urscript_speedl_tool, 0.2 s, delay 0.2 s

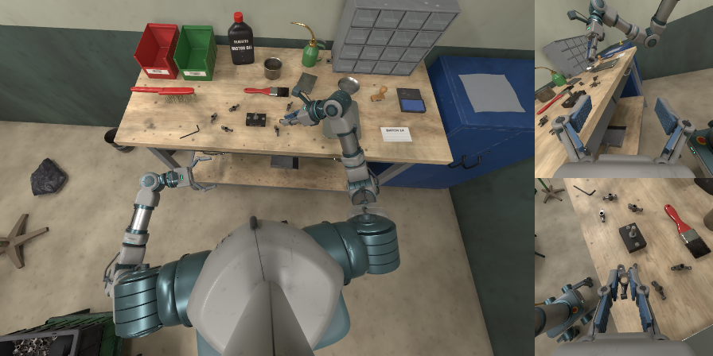R 78 648 491, -62 73 30, 43 -1 90, 17. L -199 701 294, 97 7 22, 18 38 -91, 96. Base. Camera 1684, 0 93 36, 100 0 0

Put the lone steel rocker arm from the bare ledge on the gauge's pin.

speedl(in_tool([-0.002, 0.001, -0.001, 0.00, 0.00, 0.00]), a=5) # right
rq_move(255) # right
speedl(in_tool([0.000, 0.000, 0.000, 0.00, 0.00, 0.00]), a=5) # left
rq_move(0) # left
set_base([0.045, 0.020, -0.05])
